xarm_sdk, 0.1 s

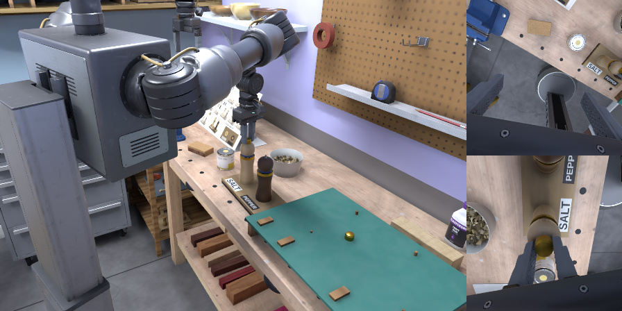R 559 -18 201, 0 0 -100, -100 8 0, 25. L 555 290 468, 0 0 -100, 0 -100 0, 110. Base. Camera -319 -783 725, 65 61 -45, 69 -72 1
right.set_servo_cartesian([558.8, -18.3, 200.5, 180.0, 0.2, -94.5])
right.set_gripper_position(191)
left.set_servo_cartesian([554.7, 289.8, 467.8, 180.0, 0.0, 0.0])
left.set_gripper_position(850)
base.move(0.0, 0.0, 0.0)

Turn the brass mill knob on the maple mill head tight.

right.set_servo_cartesian([558.9, -19.1, 200.4, 180.0, 0.2, -99.5])
right.set_gripper_position(0)
